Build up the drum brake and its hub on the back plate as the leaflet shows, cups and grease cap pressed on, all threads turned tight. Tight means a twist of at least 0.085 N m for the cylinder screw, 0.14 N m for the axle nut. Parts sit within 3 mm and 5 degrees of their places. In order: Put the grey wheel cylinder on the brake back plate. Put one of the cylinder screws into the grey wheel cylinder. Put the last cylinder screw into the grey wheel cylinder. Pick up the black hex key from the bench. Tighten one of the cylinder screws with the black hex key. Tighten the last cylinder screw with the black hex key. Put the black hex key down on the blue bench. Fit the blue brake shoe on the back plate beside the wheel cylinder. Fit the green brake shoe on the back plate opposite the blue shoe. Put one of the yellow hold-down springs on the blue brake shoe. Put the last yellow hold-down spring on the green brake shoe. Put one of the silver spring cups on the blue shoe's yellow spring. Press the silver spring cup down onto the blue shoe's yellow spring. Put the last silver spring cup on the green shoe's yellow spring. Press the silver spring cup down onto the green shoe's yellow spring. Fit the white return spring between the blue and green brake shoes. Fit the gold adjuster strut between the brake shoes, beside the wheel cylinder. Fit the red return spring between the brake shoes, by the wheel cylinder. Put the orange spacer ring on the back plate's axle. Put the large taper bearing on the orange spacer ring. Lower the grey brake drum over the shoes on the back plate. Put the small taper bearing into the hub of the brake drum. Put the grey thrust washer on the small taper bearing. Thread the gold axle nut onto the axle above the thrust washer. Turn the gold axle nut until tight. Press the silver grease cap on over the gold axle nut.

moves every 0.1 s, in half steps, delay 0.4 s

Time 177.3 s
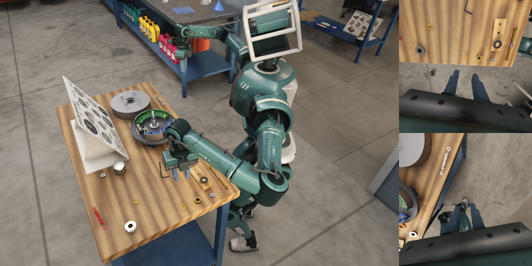C542 R480687592500600499532500595023e538654634 L485689405500600500594500533030e549653369

L500582502
L498598502
L498604502
L500598502
L500580502
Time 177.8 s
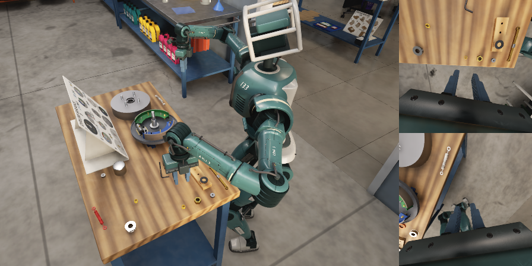C542 R480687592500600499532500595023e538654633 L485695405500600499594500534030e550655369

L500558502
L500530502
L500510500
hold
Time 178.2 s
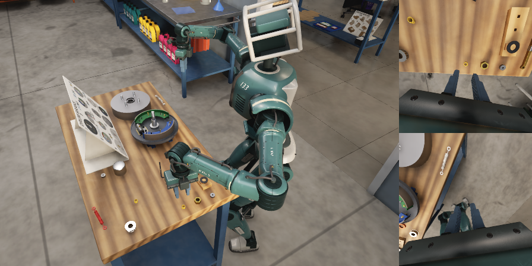C542 R480687592500600499532500595023e538654633 L485717406500600499594500533030e550658369

hold
hold
hold
L502522500502502500500
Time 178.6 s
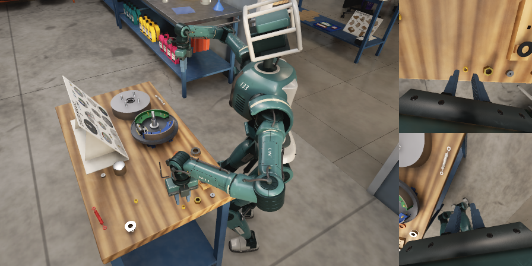C542 R480687592500600499532500595023e538654633 L485725406500600499594500533030e550659369

L502544500
L500550500
L500542500
L500524500
hold
L500500500
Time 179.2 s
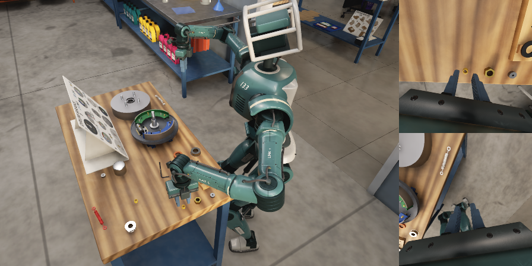C542 R480687592500600499532500595023e538654633 L485729406500600500595500532030e549659369

L500500500500500500470
hold
hold
hold
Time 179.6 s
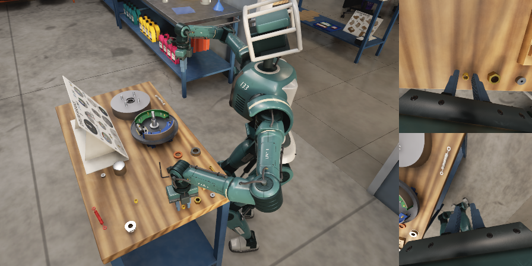C542 R480687592500600499532500595023e538654633 L485735406500600500595500532030e548660369

hold
hold
hold
hold
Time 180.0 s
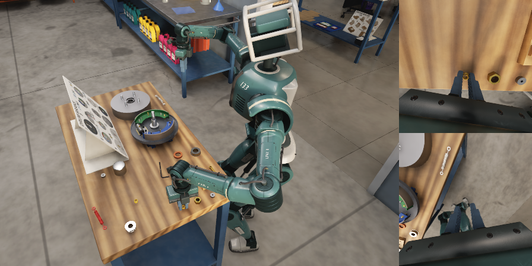C542 R480687592500600499532500595023e538654633 L485735406500600500595500532014e548660369

L496480513
L491460528500498500500
Re502500500 L482454556500496500500e461486509
L474462580500494500500e434484518
L468468593500494500500e422484527
L467472598502494500500
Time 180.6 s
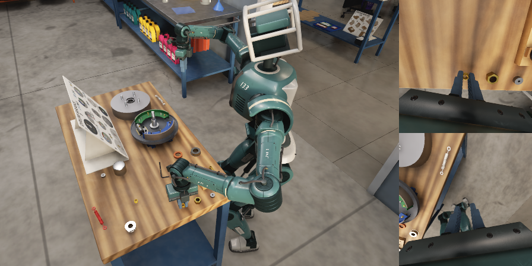C542 R480687592500600499532500595023e538654633 L485732408500600500595500533013e548660369

L467474598502494500500
L467476598500494500500
L467478600500496500500
L467478600500496500500e420486561
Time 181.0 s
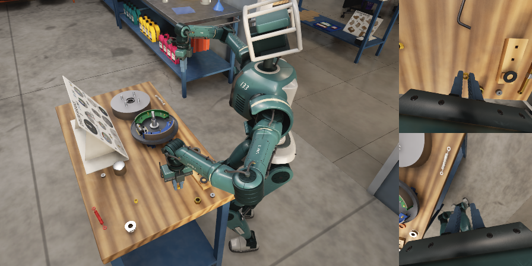C542 R480687592500600499532500595023e539654633 L479724425500600500593500536013e536657373

L467476598500494500500e425480569
L467476600502494500500
L467478598502494500500
L467476600
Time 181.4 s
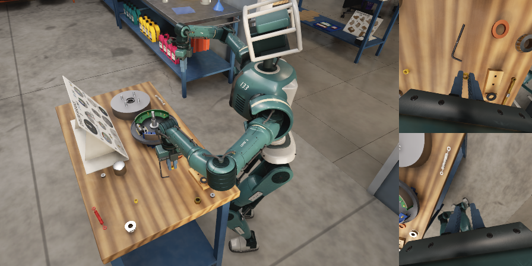C542 R479687592500600499532500595023e538654633 L472719446500600500592500540013e517655383

L467478600500496502500
L467478598500494502500e455484588
L467480598500492500500
L468486593500494500500
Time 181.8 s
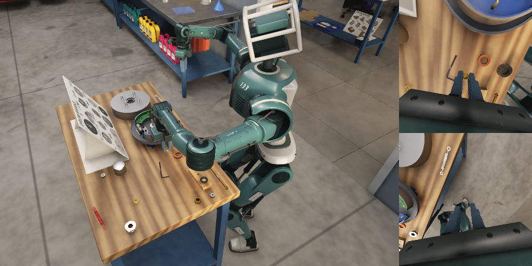C542 R480687592500600499532500595023e538655633 L464714467501600501590499544013e502652399

L476500571500496500500
L482508548
L490508524
L497502507502500502500
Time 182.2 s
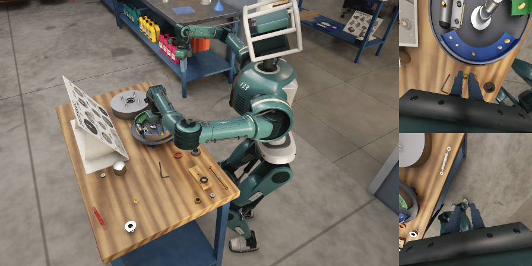C542 R480687592500600499532500595023e538654633 L457709488501600500588499548013e491649418

hold
hold
hold
L502502500
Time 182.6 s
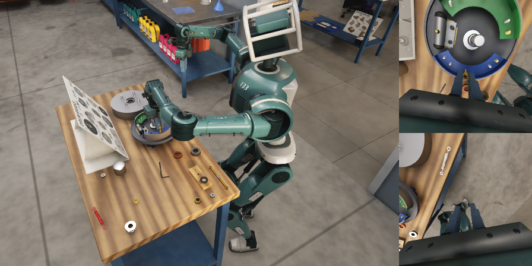C542 R479687592500600499532500595023e538654633 L454710497500600500587500549013e488651430

L502506498498500502500
L502510498
L500512500
L500516500
L500518500
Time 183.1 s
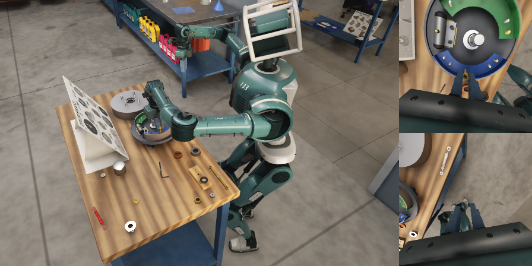C542 R480687592500600499532500595023e538654633 L455710497500600501587500549013e488651430

L500520500
L500518500
L500516500
L500512500
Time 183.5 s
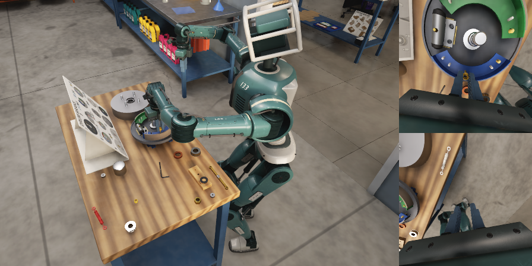C542 R480687592500600499532500595023e538654633 L455713497499600500587501549013e488652429

hold
L500502500
hold
hold
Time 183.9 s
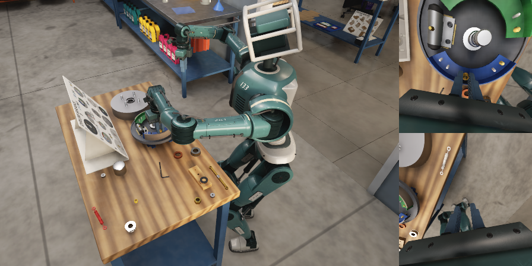C542 R480687592500600499532500595023e538654633 L455717497499600500587501549013e487654430

L500502500500500500510
L500502500500500500507
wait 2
L500486498
L499462496e503474495
L502444477500498500500
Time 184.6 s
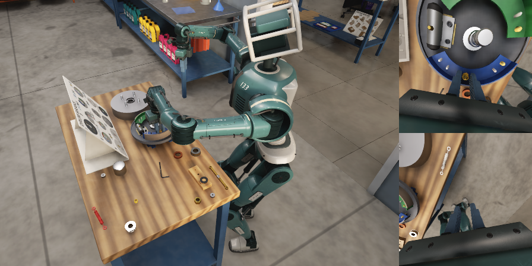C542 R480687592500600499532500595023e538654633 L455718497499600500587501549021e487654430

L509440448
L514448420500498500503
L517462403
L518474399500498498500e541484413
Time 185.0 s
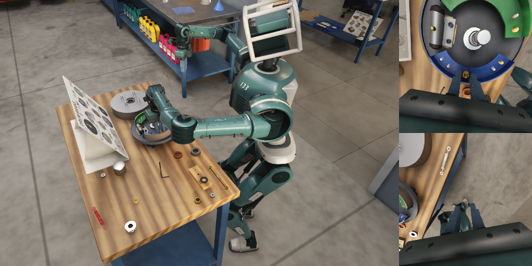C542 R479687592500600499532500595023e538654633 L455714497499600500587501549020e488652429

L518484397500498498500
L517486395
L517488395500498500500
L516488397498498498503
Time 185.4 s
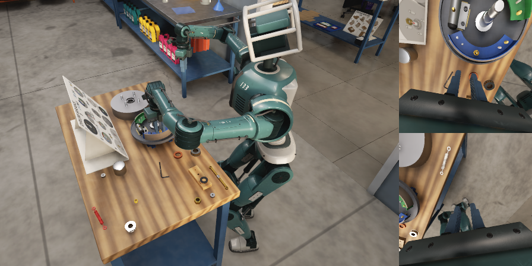C542 R480687592500600499532501595023e538654633 L457703481499600500586501551023e493647415

L516488397498498498500e559502436
L516488397e563500442
L517488395500498500500e569504443
L518490397500498500500
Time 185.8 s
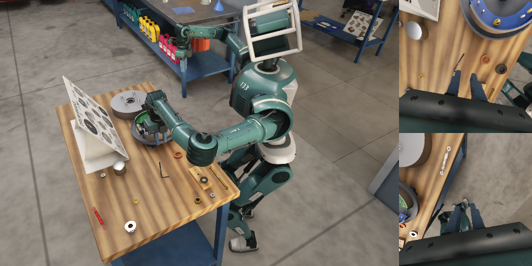C542 R479687592500600499532501595023e539654633 L461700459499600501586501552023e504646396

L518488397
L517488395498498498503
L515488396498496498500
L516488397
